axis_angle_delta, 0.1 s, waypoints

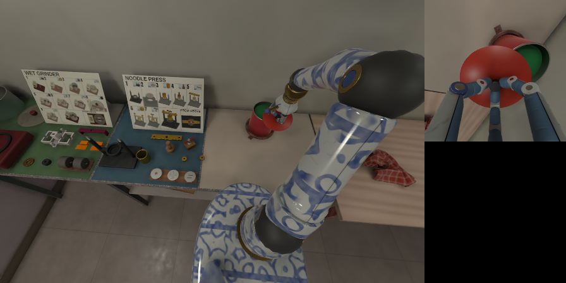R 547 -110 202, 23 -6 -97, 97 -4 24, 15, tips 0 -16 146, 14 9 146, -13 7 146. Base. Head 5 58. Camera 8 157 795, 53 5 -85, 9 -100 0

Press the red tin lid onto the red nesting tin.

position: 6.8 1.1 1.1; rotation: 0.26 0.96 0.07 11.1; gripper: 1.5; thumb: 0.0 2.5 -1.5; index: -3.0 -2.0 -2.4; middle: 3.0 -1.6 -2.3
base: 0.0 -0.1 0.0
head: -0.7 -0.1
